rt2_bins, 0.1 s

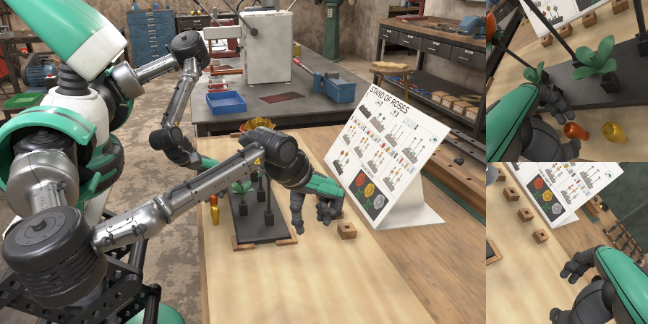R 549 -302 165, 1 0 -100, 90 44 1, 43, tips 15 18 125, 24 76 126, 6 76 125, -10 41 66, -21 39 60. L 364 5 64, 0 0 -100, -86 -51 -1, 26, tips 15 -28 123, 24 -68 125, 6 -70 124, -10 -40 65, -21 -39 58. Base. Camera 360 -895 598, 9 89 -44, 99 -12 -4

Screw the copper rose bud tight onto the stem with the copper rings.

0 128 128 128 128 128 128 140 128 128 128 128 128 128 128 128 128 128 128 128 128 128 128 128 128 125 128 128 128 160 128 128 128 128 128 128 128 128 128 128 128 128 128 128 128 128 128 128
